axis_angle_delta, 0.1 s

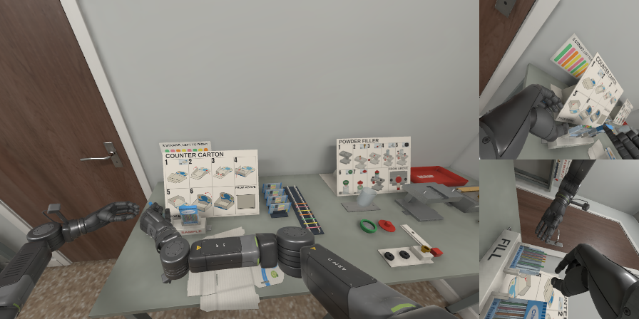R 516 187 972, 95 -10 -29, 18 95 25, 2, tips 15 34 124, 16 58 125, 7 44 74, -10 41 66, -21 39 59. L 566 318 931, -7 -98 -18, -99 5 14, 30, tips 15 -24 125, 21 -69 126, 4 -69 125, -12 -70 122, -27 -72 109. Base. Camera 90 -12 1439, 83 -15 -54, -18 -98 1

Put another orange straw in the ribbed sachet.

right position: -0.3 -3.5 2.1; rotation: 0.77 0.58 -0.28 10.7; gripper: 0.2; thumb: 0.0 -0.1 0.0; index: 0.0 0.0 0.0; middle: 0.0 0.0 -0.1; ring: 0.0 0.0 -0.1; little: 0.0 0.0 -0.1
left position: 0.0 0.0 0.0; rotation: 0.93 0.37 0.04 0.1; gripper: 2.9; thumb: 0.0 0.0 0.0; index: 0.0 0.1 0.0; middle: 0.0 0.0 0.0; ring: 0.0 0.0 0.0; little: 0.0 0.1 0.0
base: 0.0 0.0 0.0
